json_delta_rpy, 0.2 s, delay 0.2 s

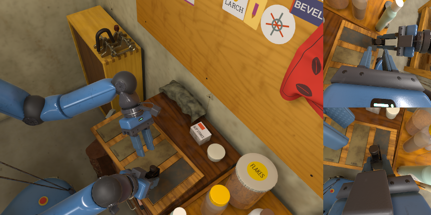R 495 -258 130, 64 11 -76, 38 -91 19, 30. L 519 -191 206, -9 -63 -77, -95 -18 26, 33. Camera 324 -535 946, 36 49 -79, 82 -57 2

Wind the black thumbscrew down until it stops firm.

{"right": {"position": {"x": -4.4, "y": -3.7, "z": 1.3}, "rotation": {"roll": -4.7, "pitch": -0.9, "yaw": 2.6}, "grip": 0.00}, "left": {"position": {"x": -4.3, "y": -7.6, "z": -5.2}, "rotation": {"roll": 1.9, "pitch": 5.5, "yaw": 4.2}}}
